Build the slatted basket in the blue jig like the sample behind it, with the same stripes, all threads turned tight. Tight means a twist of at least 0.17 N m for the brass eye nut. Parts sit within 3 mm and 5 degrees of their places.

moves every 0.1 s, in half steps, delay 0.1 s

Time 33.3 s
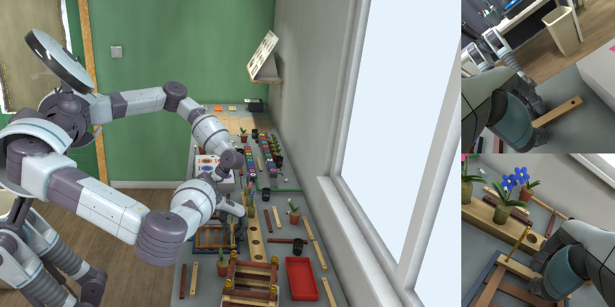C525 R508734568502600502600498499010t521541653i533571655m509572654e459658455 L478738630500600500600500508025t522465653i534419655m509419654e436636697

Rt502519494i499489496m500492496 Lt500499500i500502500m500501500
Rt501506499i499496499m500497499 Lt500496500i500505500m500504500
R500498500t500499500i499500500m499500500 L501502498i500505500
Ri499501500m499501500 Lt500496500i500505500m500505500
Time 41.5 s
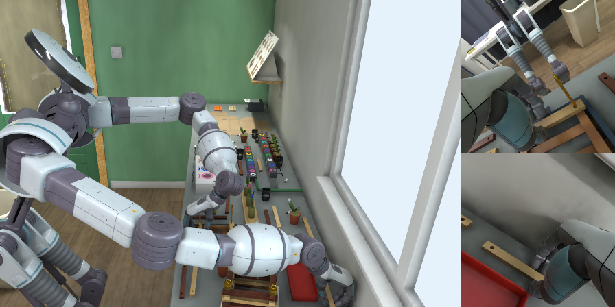C525 R588739486499600501600501504018t521537654i533577654m509574654e457656450 L476730566502600499600498507019t521463653i534424655m509423654e462637656

Rt500506500i500496500m500495500 L503418527499474502500t500501500e478454553
Rt500501499i500496500m500500499 L503422537499462502500e468460571
Rt500504499i500499500m500499499 L505430544499456502500e461464578
Rt501512497i499497499m499495498 L505438548500452503500e454472583
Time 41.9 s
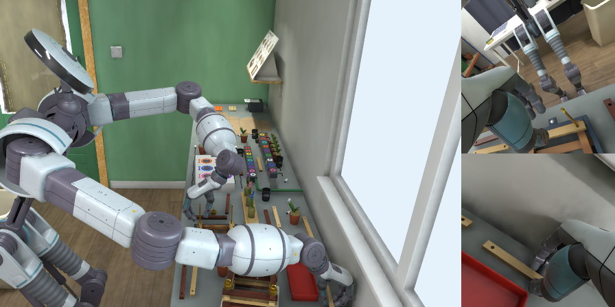C525 R588739486499600501600501504013t521539654i534573655m509572655e457656450 L477714572502600499596498528027t521466653i534418655m509419655e457627667

R501500498t502521494i499493497m499490496 L505444548500452503500e450474582
R500480497t503526491i498490496m499488495 L503460550499450502500e445480581
R498450499 L505476551499446502500e441486581
R485416507501494498500i498489496m499488494 L505488554499444502500e438492578
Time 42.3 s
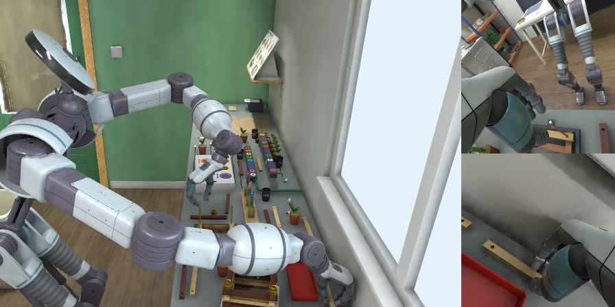C525 R588737486499600501600501504010t521542653i533573654m509572655e456656450 L477703582502600499579499561027t521466653i534418655m509419655e447622684

R467396518500488500500 L504494555499444502500e436494574
R454398533500478500500e474450451 L501496556499446502500e431492571
R445414549500466500500e473458458 L500496554499446502500e429492567
R431438561502458501500e469472458 L505494554500444500500e427490563
